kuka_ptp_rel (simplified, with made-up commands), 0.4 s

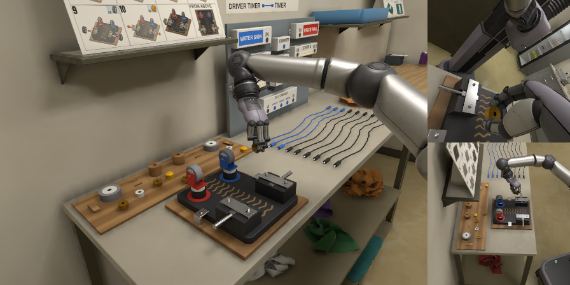R joints 123 64 58 66 -44 -115 -121, 426 -361 137, 2 2 -100, -61 79 0, 18, tips 13 24 105, 20 54 105, 5 55 106, -8 36 47. Torso joints 703. Base. Camera 247 249 426, 40 -82 -40, -91 -42 -5

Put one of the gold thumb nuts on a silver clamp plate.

PTP_REL {A1 9.19, A2 -4.03, A3 -19.39, A4 9.57, A5 -1.83, A6 3.54, A7 -23.06}
GRIP(2.9)
